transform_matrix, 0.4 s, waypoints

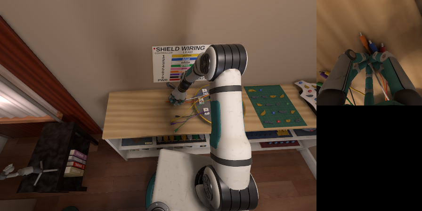R 583 172 21, -5 20 -98, 22 -95 -21, 14, tips 0 -17 145, 12 -4 144, 9 11 144, -9 12 144, -12 -4 144. Base. Camera 12 199 864, 52 9 -85, 16 -99 0
matrix: 0.975 0.217 -0.047 0.583 0.222 -0.954 0.202 0.172 -0.001 -0.207 -0.978 0.021; gripper: 0.014; thumb: 0.000 -0.017 0.145; index: 0.012 -0.004 0.144; middle: 0.009 0.011 0.144; ring: -0.009 0.012 0.144; little: -0.012 -0.004 0.144
base: 0.000 0.000 0.000

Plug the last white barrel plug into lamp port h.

matrix: 0.975 0.218 -0.047 0.582 0.223 -0.954 0.201 0.172 -0.001 -0.206 -0.979 0.068; gripper: 0.000; thumb: 0.000 -0.011 0.142; index: 0.005 -0.002 0.140; middle: 0.003 0.004 0.140; ring: -0.003 0.004 0.140; little: -0.005 -0.002 0.140
